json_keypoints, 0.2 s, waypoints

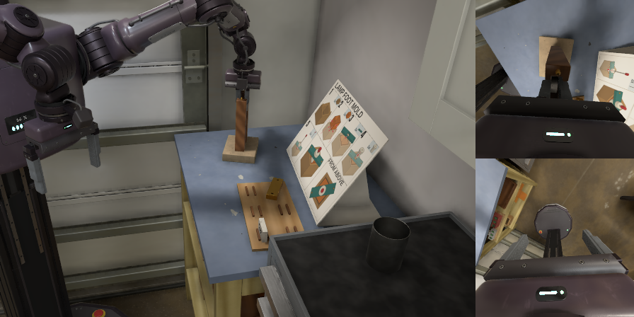R 304 -45 306, 0 0 -100, 0 -100 0, 110. L 198 667 173, 0 0 -100, 87 49 0, 13. Base. Camera 989 -444 774, -51 70 -51, 80 60 3
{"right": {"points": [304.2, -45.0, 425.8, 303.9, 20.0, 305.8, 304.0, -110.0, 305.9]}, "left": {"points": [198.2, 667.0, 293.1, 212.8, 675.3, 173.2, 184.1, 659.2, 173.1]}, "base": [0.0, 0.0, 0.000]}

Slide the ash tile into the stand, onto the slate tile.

{"right": {"points": [304.0, -45.0, 425.8, 303.9, 20.0, 305.8, 303.9, -110.0, 305.8]}, "left": {"points": [198.4, 667.1, 293.2, 217.6, 678.0, 173.2, 179.3, 656.5, 173.2]}}
